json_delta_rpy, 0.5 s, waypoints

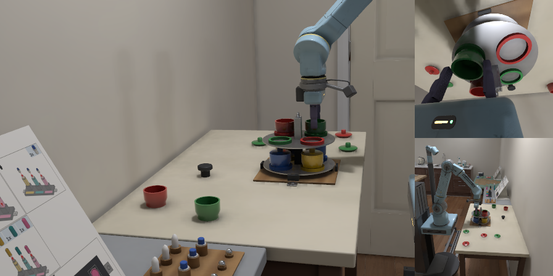R 419 -2 986, 0 -1 -100, 0 100 -1, 61. Base. Camera 266 1329 1287, 31 -92 -24, -95 -30 -6

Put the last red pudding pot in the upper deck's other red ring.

{"arm": {"position": {"x": 42.0, "y": 21.6, "z": 72.5}, "rotation": {"roll": -0.1, "pitch": -0.3, "yaw": -2.2}, "grip": 0.88}, "base": {"forward": 0.0, "left": 0.2, "turn_left": 0.0}}
